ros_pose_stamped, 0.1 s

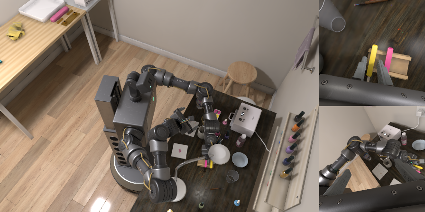R 367 -98 449, 41 69 -60, 68 -66 -31, 110. L 554 -145 26, 21 -39 -89, -97 0 -23, 26. Base. Camera 347 -784 1583, -11 54 -83, 98 18 -2
right_pose: {position: {x: 0.3668, y: -0.0977, z: 0.4489}, orientation: {x: -0.846, y: -0.285, z: -0.339, w: 0.295}}
right_gripper: {position: 0.1100}
left_pose: {position: {x: 0.5543, y: -0.1451, z: 0.0260}, orientation: {x: 0.671, y: -0.705, z: 0.221, w: 0.062}}
left_gripper: {position: 0.0257}
base: {forward: 0.0000, left: 0.0000, turn_left: 0.000}

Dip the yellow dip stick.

right_pose: {position: {x: 0.3670, y: -0.0979, z: 0.4488}, orientation: {x: -0.846, y: -0.285, z: -0.339, w: 0.295}}
left_pose: {position: {x: 0.5545, y: -0.1456, z: 0.0265}, orientation: {x: 0.674, y: -0.702, z: 0.221, w: 0.061}}
left_gripper: {position: 0.0027}
